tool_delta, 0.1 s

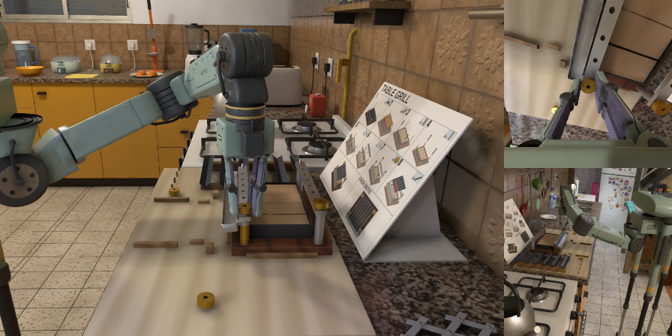R -9 297 646, 0 100 0, 95 0 32, 23. Base. Camera 401, 0 34 94, 100 -1 0

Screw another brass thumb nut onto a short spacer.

R501501500500500563492 B500500500
